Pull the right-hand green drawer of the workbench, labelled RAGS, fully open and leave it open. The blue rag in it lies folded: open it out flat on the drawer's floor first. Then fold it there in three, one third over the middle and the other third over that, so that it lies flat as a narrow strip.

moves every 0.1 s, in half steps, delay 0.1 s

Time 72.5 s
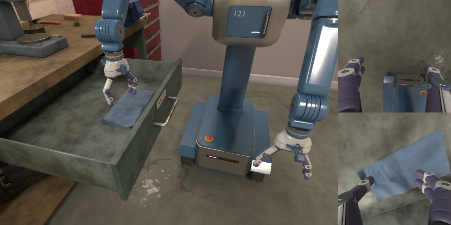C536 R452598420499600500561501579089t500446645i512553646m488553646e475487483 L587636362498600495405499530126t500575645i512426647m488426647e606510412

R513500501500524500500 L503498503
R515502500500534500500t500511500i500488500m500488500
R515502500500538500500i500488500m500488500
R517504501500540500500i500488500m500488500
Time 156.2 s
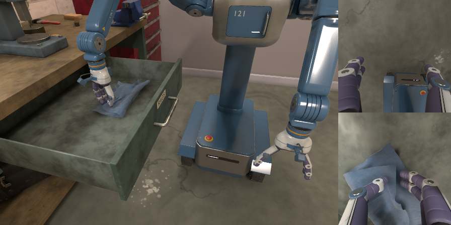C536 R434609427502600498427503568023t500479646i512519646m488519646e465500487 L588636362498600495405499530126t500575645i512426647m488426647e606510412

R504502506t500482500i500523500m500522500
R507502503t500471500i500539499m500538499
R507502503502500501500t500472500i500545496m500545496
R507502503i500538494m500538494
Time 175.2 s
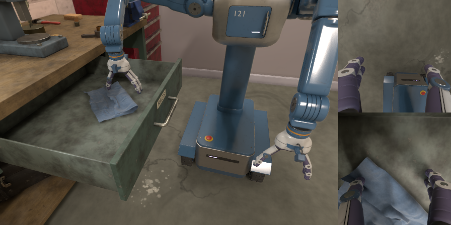C536 R446609455501600509598500479126t500425646i512574647m488574647e453517527 L588636362498600495405499530126t500575645i512426647m488426647e606510412

R507436485496496498500
R512430455494492499500
R514432432491490500500
R515436423490488502500
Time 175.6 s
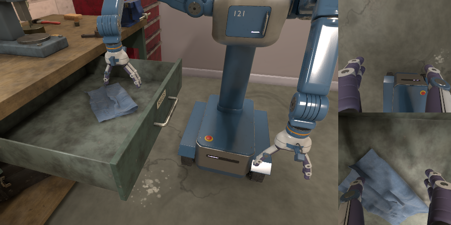C536 R447598449502600506598500481126t500425646i512574647m488574647e456505522 L588636362498600495405500530126t500575645i512426647m488426647e606510412

R513448433490490502500
R509462451493492501500
R505478474
R503490495
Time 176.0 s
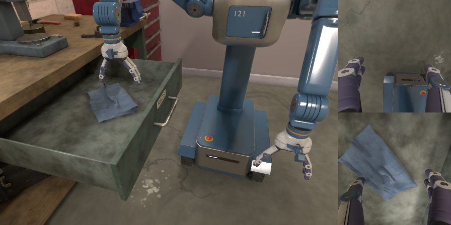C536 R449587433499600501599501489126t500425646i512574647m488574647e468486503 L588636362498600495405499530126t500575645i512426647m488426647e606510412

hold
hold
hold
R487512509t500505500i500494500m500494500
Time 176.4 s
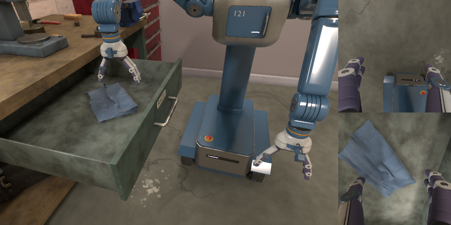C536 R450587432500600500599500489126t500425646i512574647m488574647e468486503 L588636362498600495405499530126t500575645i512426647m488426647e606510412

R471528511t500512500i500488500m500488500
R455548512501500498500i500488500m500489500
R446556513t500509499i500491499m500491499
R447558511i500496500m500496500
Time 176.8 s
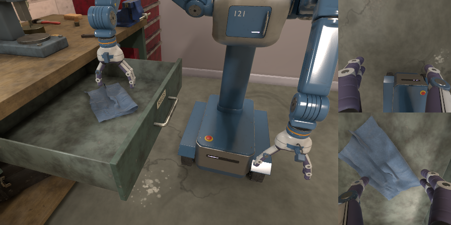C536 R444593433501600501599499489110t500436646i512563647m488563647e465490502 L588636362498600495405499530126t500575645i512426647m488426647e606510412

R456554510t500499500
R473544510t500510502i500488501m500489501
R487536509t500501500i500499500m500499500
R498526508t500511501i500491501m500491501
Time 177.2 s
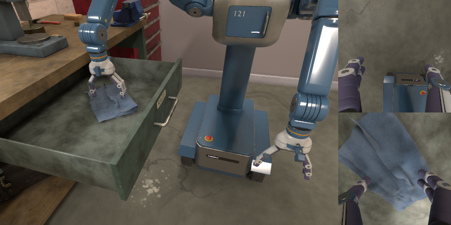C536 R435606433501600501599499489094t500443647i512553647m488554647e462498495 L588636362498600495405499530126t500575645i512426647m488426647e606510412

R500522509t500497498i500505499m500504499
R503512508
Rt500495499i500506499
Ri500504500m500504500
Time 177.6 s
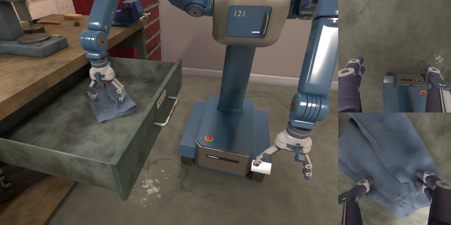C536 R434609433501600501599499489096t500442645i512556647m488556647e462500493 L588636362498600495405499530126t500575645i512426647m488426647e606510412

Rt500499500i500503500
Rt500498500
hold
R502500510500496500500
R502500510500486500500
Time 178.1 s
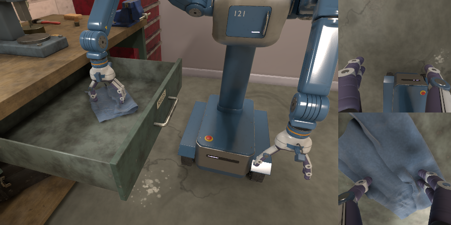C536 R434609433501600500599499489100t500441646i512558647m488558647e462500493 L588636362498600495405499530126t500575645i512426647m488426647e606510412

R505500509500474500500
R507500510500466500500
R507500510500462500500
R506500511500462500500
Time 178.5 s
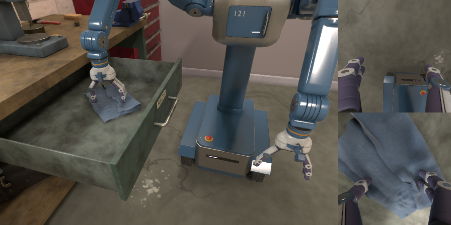C536 R435609433501600500600499509101t500441646i512559647m488559647e462499494 L588636362498600495405499530126t500575645i512426647m488426647e606510412

R506500511502460501500
R508500510502460501500
R508500510500460500500
R507500510500460500500i500499500m500500499
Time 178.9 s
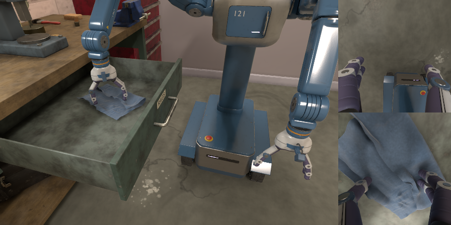C536 R436609433501600501593499536101t500441646i512559647m488559647e462499494 L588636362498600495405499530126t500575645i512426647m488426647e606510412

R506500511500460500500
R506500511502460501500
R506500511500460500500m500500501
R507500510501460498500
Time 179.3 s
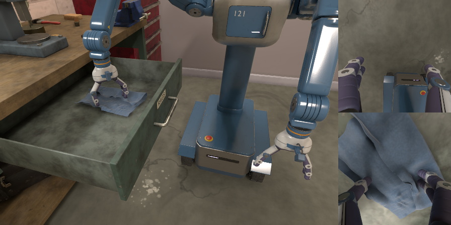C536 R437609434501600501582499557101t500440646i512558646m488558646e462499494 L588636362498600495405499530126t500575645i512426647m488426647e606510412

R508500510501460498500
R508500510500460500500t500500499
R508500512500460500500t500501500
R506500511500460500500
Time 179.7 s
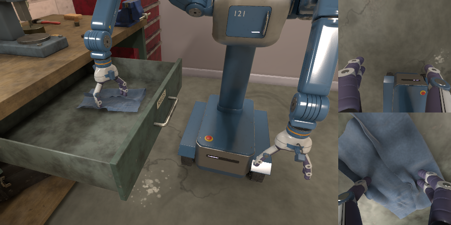C536 R438609434501600501560499580100t500440645i512558646m488558647e462499495 L588636362498600495405499530126t500575645i512426647m488426647e606510412

R506500511500460500500
R507500510500460500500
R507500510500460500500
R507500510500460500500
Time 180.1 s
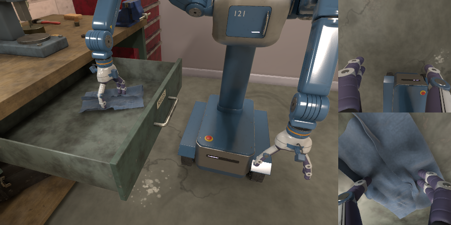C536 R439609434501600501539499592100t500441645i512558646m488558647e462498495 L588636362498600495405499530126t500575645i512426647m488426647e606510412

R506500511500460500500i500501500
R506500511500460500500
R506500511500460500500m500499499
R507500510500460500500
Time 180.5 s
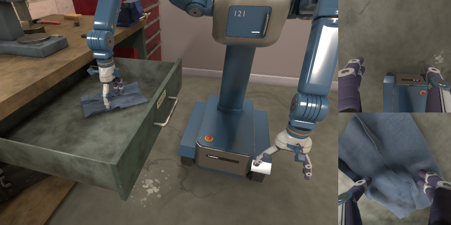C536 R440609434500600501508499600100t500441645i512558646m488558647e463498495 L588636362498600495405499530126t500575645i512426647m488426647e606510412

R507500510500460500500i500500501
R506500511500460500500
R506500511500460500500m500500501
R508500512500460500500t500501500i500499500
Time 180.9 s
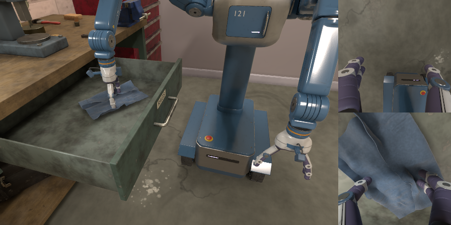C536 R441609434500600501483499599100t500441645i512559647m488558646e463498495 L588636362498600495405499530126t500575645i512426647m488426647e606510412

R508500510501460498500i500498500
R507500510501460498500
R504500511500462500500
R506500511500468500500t500500501
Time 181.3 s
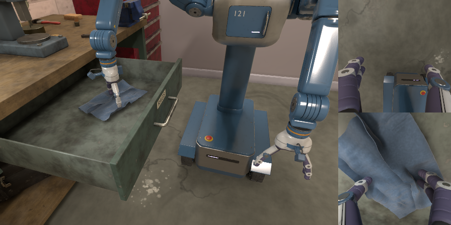C536 R442609434500600501457499590099t500441645i512559647m488558647e463497495 L588636362498600495405499530126t500575645i512426647m488426647e606510412

R506500511500476500500
hold
R502500510501496498500
Ri500498500
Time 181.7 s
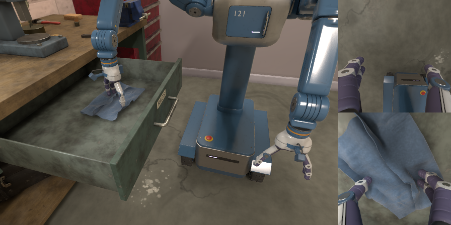C536 R442609435499600501442499582100t500441646i512558647m488558647e463497496 L588636362498600495405499530126t500575645i512426647m488426647e606510412

hold
hold
R502480510500502500500t500500499i500499500
R502462510500506500500m500501500
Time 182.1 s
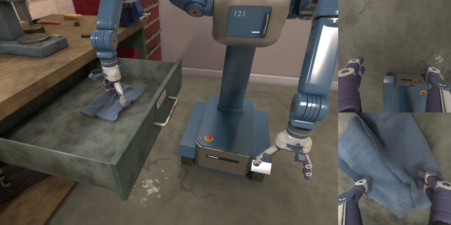C536 R442609435500600501442499581099t500441646i512558647m488558647e463497496 L588636362498600495405499530126t500575645i512426647m488426647e606510412

R505456509500518500500i500501500
R507464508502530501500
R506472507502538501500m500500499
R506480507500540500500m500499500
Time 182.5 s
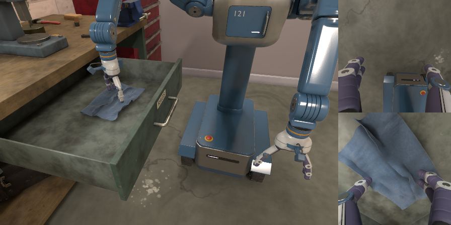C536 R443602434500600501454499589100t500441645i512558647m488558647e463494500 L588636362498600495405499530126t500575645i512426647m488426647e606510412

R506482507500540500500
R506484507500538500500
R506486507500538500500
R506486507500538500500
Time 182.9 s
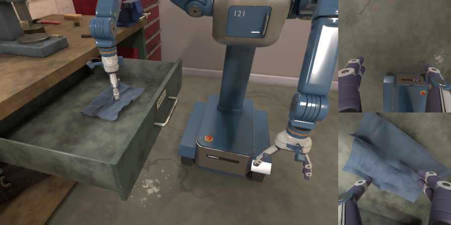C536 R444599434500600501481499598099t500441645i512558647m488558647e464493501 L588636362498600495405499530126t500575645i512426647m488426647e606510412

R507486508500538500500m500501500
R507486508501538498500
R507486508501540498500
R506486507500540500500
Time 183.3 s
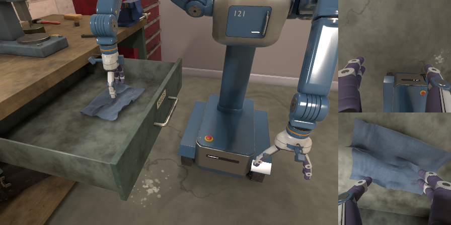C536 R445597433500600501508499600099t500441645i512558647m488558647e465492501 L588636362498600495405499530126t500575645i512426647m488426647e606510412

R506486507500538500500
R506486507500538500500
R506484507502538501500
R506486507502538501500
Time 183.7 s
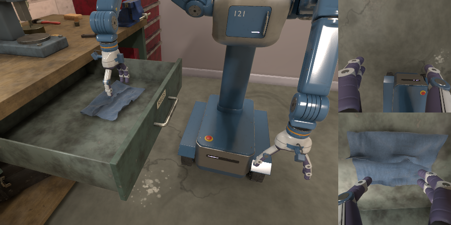C536 R446595433500600500532500595099t500441645i512558647m488558647e465491502 L588636362498600495405499530126t500575645i512426647m488426647e606510412

R506486507500538500500
R506486507500538500500
R506486507500538500500
R506486505500538500500
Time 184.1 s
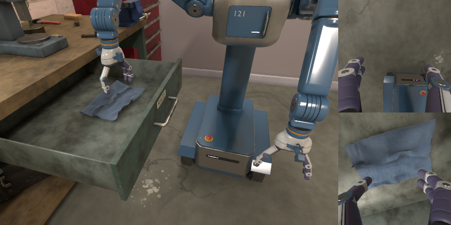C536 R447592433500600500556500583099t500441645i512558647m488558647e466489502 L588636362498600495405499530126t500575645i512426647m488426647e606510412

R506486505500540500500
R506488507500538500500
R506488507500538500500
R506488507500538500500
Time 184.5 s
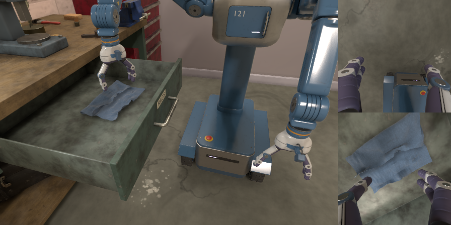C536 R448590432500600500577500564099t500441645i512558647m488558647e467488502 L588636362498600495405499530126t500575645i512426647m488426647e606510412

R506486507500538500500
R506486507500538500500
R506486507500538500500
R506488505500538500500
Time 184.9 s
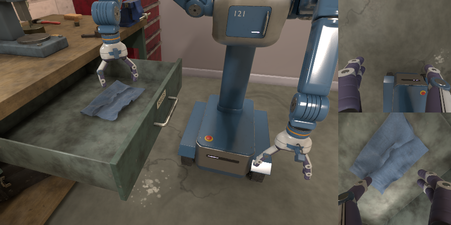C536 R450587431500600500593500538099t500441645i512558647m488558647e468486503 L588636362498600495405499530126t500575645i512426647m488426647e606510412

R505488504503538499500
R504486506503538499500
R506486507500538500500
R506488507500536500500
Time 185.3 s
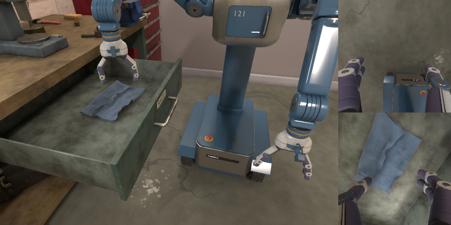C536 R450585431500600501599500515099t500441645i512558647m488558647e469485502 L588636362498600495405499530126t500575645i512426647m488426647e606510412

R504490506500532500500
R504490506500526500500
R504494506500516500500
hold
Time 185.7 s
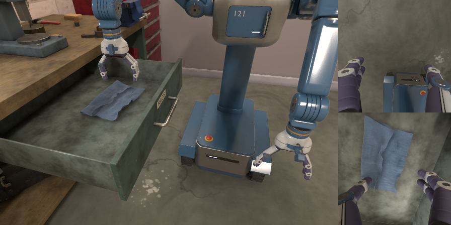C536 R451583430500600500600500491099t500441645i512558647m488558647e470484502 L588636362498600495405499530126t500575645i512426647m488426647e606510412

hold
R503504512500502500500t500506500i500494500m500494500
R507512519500504500500t500512500i500488500m500488500
R509516519500506500500i500488500m500488500
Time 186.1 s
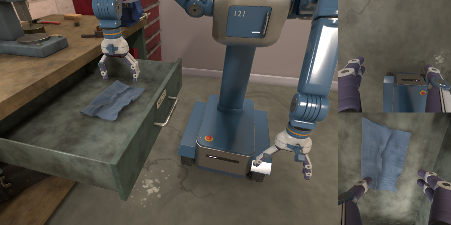C536 R452584431500600500599500489097t500442645i512557647m488557647e470484502 L588636362498600495405499530126t500575645i512426647m488426647e606510412

R509516519500506500500t500508500i500488500m500488500
R509516519500508500500i500488500m500488500
R510516522501508498500t500504500i500488500m500488500
R511520525501508498500t500506500i500488500m500488500
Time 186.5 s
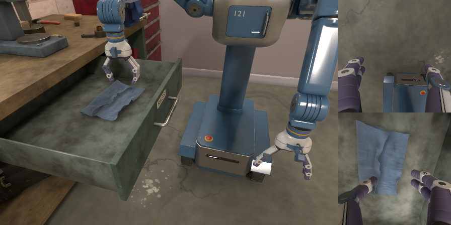C536 R454588433500600500599500483068t500454645i512539647m488540647e468486505 L588636362498600495405499530126t500575645i512426647m488426647e606510412

R512524526500510500500t500508500i500488500m500488500
R514526526500512500500t500512500i500490500m500489500
R514526526502512501500t500512500i500495500m500495500
R513528528502510501500t500512500i500497500m500497500
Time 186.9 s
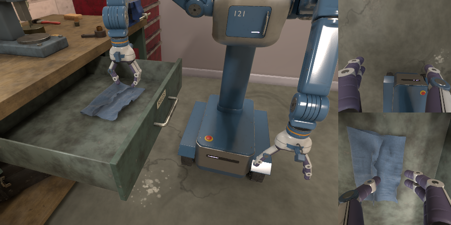C536 R456593436500600500597500476044t500465645i512526647m488526647e465489507 L588636362498600495405499530126t500575645i512426647m488426647e606510412

R513526528501510498500t500503499i500495499m500495499
R511520525501508498500t500512497i500488497m500488497
R508514521500506500500t500503499i500498499m500497499
R508512521500506500500t500511497i500494498m500494498
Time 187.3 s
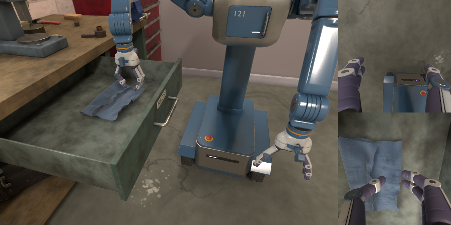C536 R459598439501600500596499471030t500474644i512521646m488521646e463492508 L588636362498600495405499530126t500575645i512426647m488426647e606510412

R508512521500506500500t500498502i500506502m500506502
R508512521501506498500
R507514519501506498500
R504520515
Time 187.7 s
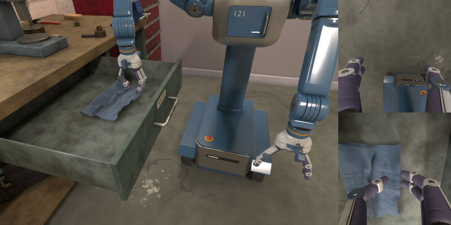C536 R460602441501600500595499467027t500477645i512522646m488521646e461495510 L588636362498600495405499530126t500575645i512426647m488426647e606510412

R502526514i500501500m500501500
R500528513
R499524511
R499514511
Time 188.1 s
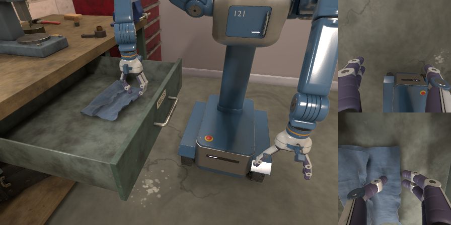C536 R461607442501600500594499466031t500476645i512524647m488524647e461496507 L588636362498600495405499530126t500575645i512426647m488426647e606510412

hold
hold
Rt500499500
hold
R499498511
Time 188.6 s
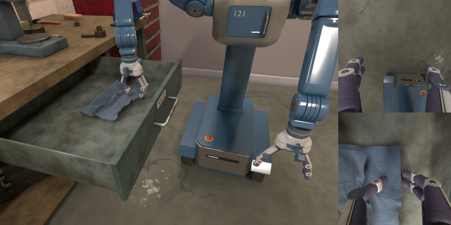C536 R461609442501600500594499466031t500475645i512524647m488524647e461496506 L588636362498600495405499530126t500575645i512426647m488426647e606510412

hold
R499498511
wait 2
R501500512t500504500i500495500m500494500
R501500512499500502500
Rt500504500i500495500m500494500
Rt500504501i500495500m500494500
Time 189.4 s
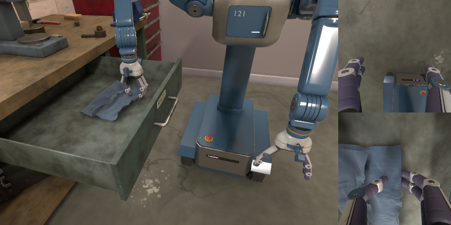C536 R461609441500600500594500466025t500478645i512521647m488520647e461496506 L588636362498600495405499530126t500575645i512426647m488426647e606510412

Rt500504500i500495500m500494500
Rt500505500i500495500m500494500
Rt500505500i500495500m500494500
Rt500504500i500495500m500494500
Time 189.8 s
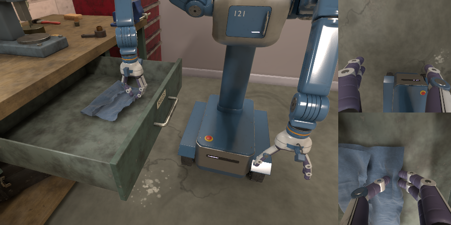C536 R461609441500600500594500466013t500484645i512515647m488513647e461496506 L588636362498600495405499530126t500575645i512426647m488426647e606510412

Rt500504501i500495500m500494500
Rt500504501i500494500m500494500
Rt500505500i500494500m500494500
Rt500505500i500494500m500494500
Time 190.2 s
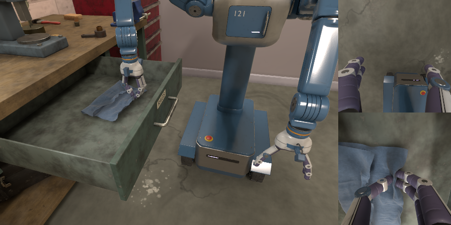C536 R461609441500600500594500466003t500488646i512510647m488507647e461496506 L588636362498600495405499530126t500575645i512426647m488426647e606510412

Rt500505500i500494500m500494500
Rt500505500i500493499m500495499
Rt500504498i500496498m500495498
R499504513t500509496i500492496m500491496
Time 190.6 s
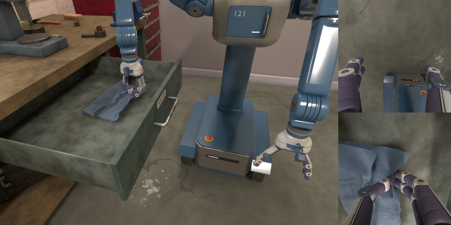C536 R461609441500600500594500466000t500491647i512505648m488504648e461496506 L588636362498600495405499530126t500575645i512426647m488426647e606510412

Rt500513494i500489495m500488495
Rt500514494i500489495m500488494
R499500511
R499484513
R496468514503498499500
R492454516503494499500
